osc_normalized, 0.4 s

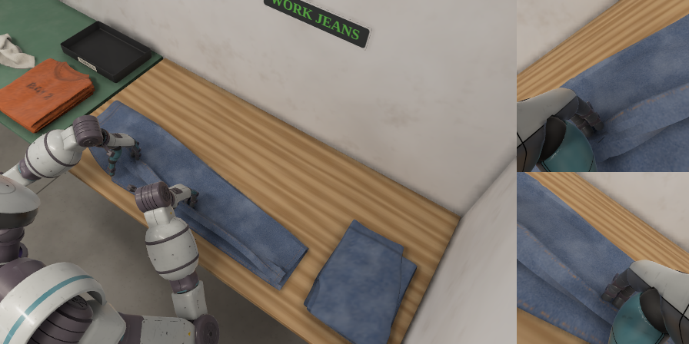R 580 -60 38, -11 0 -99, 99 0 -11, 100, tips 21 -2 153, 30 118 155, 6 119 154. L 617 242 42, -18 1 -98, -98 -1 18, 100, tips 21 2 153, 30 -118 155, 5 -118 154. Base. Camera 93 -689 1348, 50 31 -81, 58 -81 4

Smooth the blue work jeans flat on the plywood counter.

[-0.085, -0.002, 0.001, 0.000, 0.000, 0.000, -0.68, 0.000, 0.000, 0.000, 0.000, 0.000, 0.000, 0.000, 0.000, 0.000, -0.153, -0.005, 0.000, 0.000, 0.000, 0.000, -0.68, 0.000, 0.000, 0.000, 0.000, 0.000, 0.000, 0.000, 0.000, 0.000, 0.000, 0.000, 0.000]
